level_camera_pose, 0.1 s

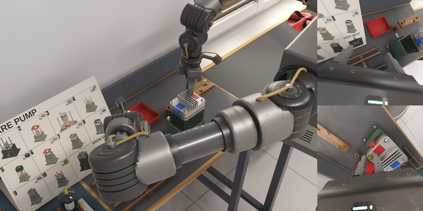R 114 916 1093, 0 100 0, 13 0 -99, 20. L -91 932 897, -10 75 66, 99 0 15, 94. Camera 1128, 0 67 74, 100 0 0
R529729523500600500513500401020 L477733474490575566599500515094

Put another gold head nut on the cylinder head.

R529726523500600500514500401020
